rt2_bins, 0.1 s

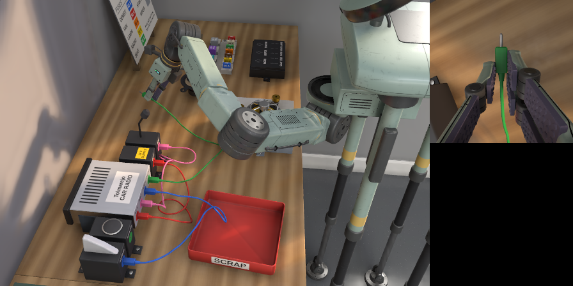R 750 -69 123, 47 -7 -88, -41 -90 -15, 12. Base. Camera 418 1075 960, 9 -74 -66, -99 -12 0

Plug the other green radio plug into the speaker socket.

0 108 137 128 129 129 132 255 128 128 128
